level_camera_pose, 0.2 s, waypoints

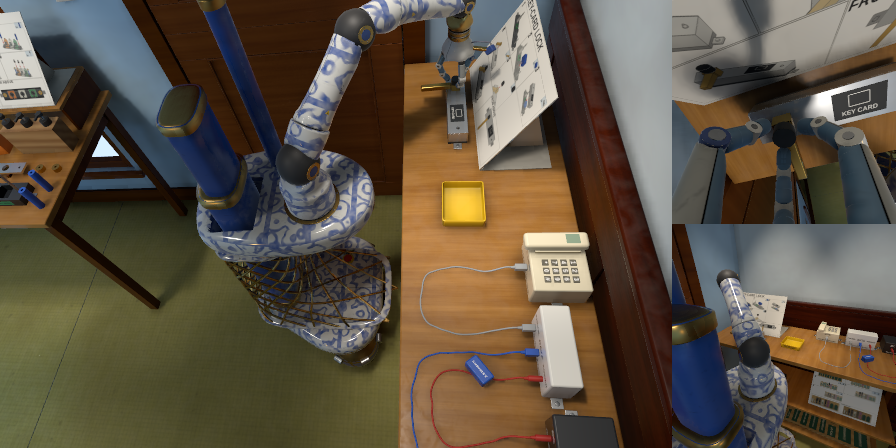R 202 1011 1126, 1 100 0, -79 1 -61, 35, tips 0 -26 146, 22 13 146, -23 13 146. Base. Camera 1097, -14 84 53, 99 16 0
R551753531501600500421501439035t500500500i500500500m500500500 B500500500

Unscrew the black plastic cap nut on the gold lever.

R551753532501600500421501439024t500508500i495497500m506497500
